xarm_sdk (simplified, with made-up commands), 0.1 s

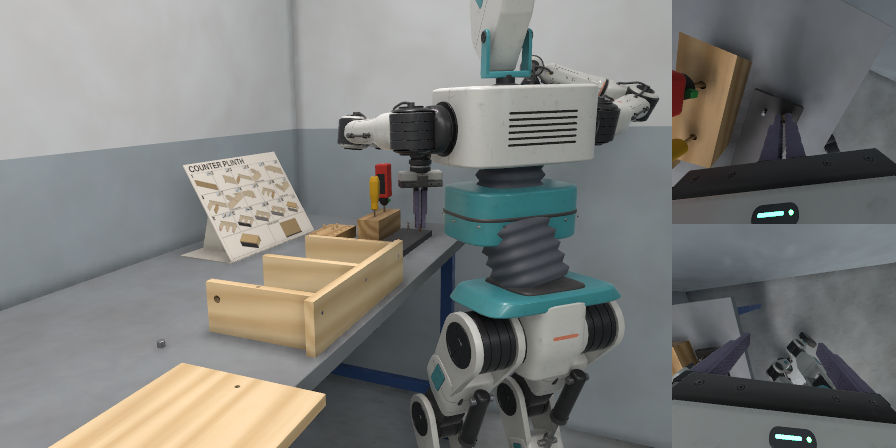R 360 -290 247, 0 0 -100, -87 -49 0, 124. L 499 -7 43, 0 0 -100, -26 -97 0, 6. Base. Camera -1020 762 420, 93 -30 -21, -31 -95 -3
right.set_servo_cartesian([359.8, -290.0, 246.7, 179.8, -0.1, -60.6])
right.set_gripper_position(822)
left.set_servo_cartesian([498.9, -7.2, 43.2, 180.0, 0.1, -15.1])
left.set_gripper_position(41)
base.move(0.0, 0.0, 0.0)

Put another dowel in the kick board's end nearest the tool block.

right.set_servo_cartesian([360.3, -290.1, 246.4, 179.8, -0.1, -60.6])
left.set_servo_cartesian([499.8, -6.7, 35.6, 179.9, 0.1, -15.1])
left.set_gripper_position(1)
base.move(0.0, 0.1, 0.0)
